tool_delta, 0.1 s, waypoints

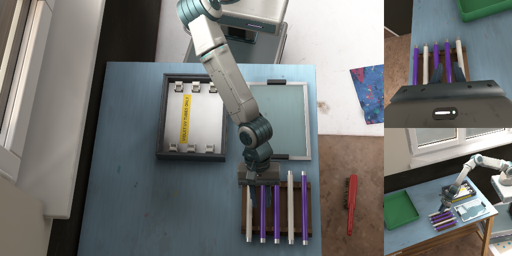R 81 1313 310, 7 77 -64, -99 15 7, 27. Camera 1381, -8 92 38, 100 9 0

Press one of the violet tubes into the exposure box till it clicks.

R489499510500500501500
